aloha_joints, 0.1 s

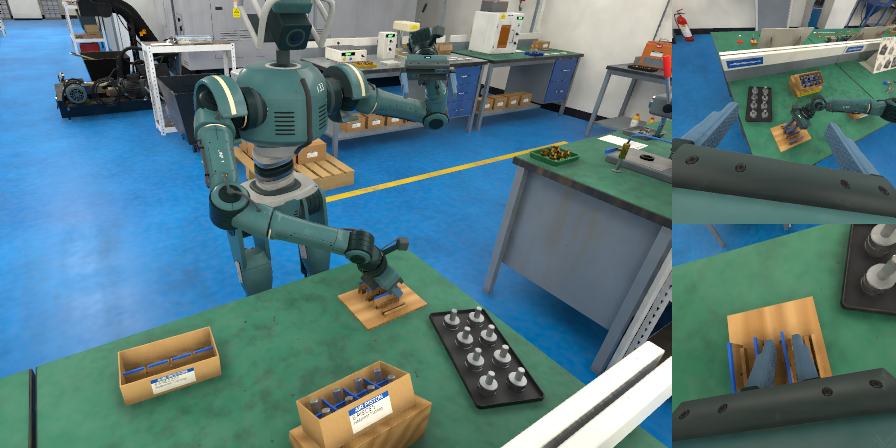R joints 64 23 -84 69 -85 50 -47, 541 -6 43, 8 58 -81, 99 -13 1, 22. L joints 60 57 -7 132 -91 88 22, 398 200 487, 68 -55 -48, -64 -76 -4, 110. Torso joints 487. Base. Camera 1081 -675 726, -66 56 -51, 63 78 4
[1.053, 0.991, -0.118, 2.310, -1.595, 1.534, 0.378, 1.00, 1.116, 0.393, -1.471, 1.207, -1.491, 0.866, -0.819, 0.20, 0.487, 0.000, 0.000, 0.000]

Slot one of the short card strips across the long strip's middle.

[1.053, 0.990, -0.118, 2.310, -1.595, 1.534, 0.378, 1.00, 1.116, 0.395, -1.473, 1.213, -1.498, 0.860, -0.805, 0.00, 0.487, 0.000, 0.000, 0.000]
